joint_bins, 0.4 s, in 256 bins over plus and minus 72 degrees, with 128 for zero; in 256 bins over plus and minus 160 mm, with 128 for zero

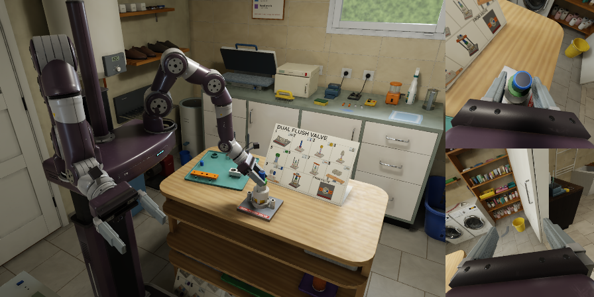R joints 31 -5 46 127 -24 -61 -169, 448 -332 1277, 94 -16 -31, -20 -98 -10, 94. L joints 43 27 82 67 150 42 3, 411 411 982, 70 18 -70, 25 -97 0, 53. Torso joints 925. Base. Camera 874 -706 1746, -45 77 -45, 86 50 -1

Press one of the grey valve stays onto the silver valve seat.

128 128 128 128 128 128 128 255 128 102 125 149 124 121 134 144 128 128 128 128
